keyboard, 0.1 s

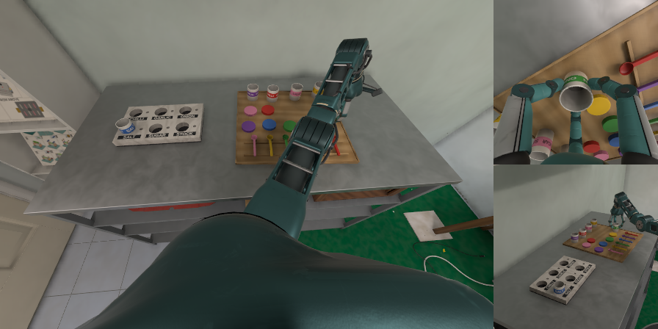R 342 441 523, 1 100 0, -85 1 -53, 44, tips 0 -30 152, 26 15 152, -27 15 152. Base. Camera 496, 0 84 54, 100 0 0

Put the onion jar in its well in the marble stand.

> a4 r12 w2 q1 x15
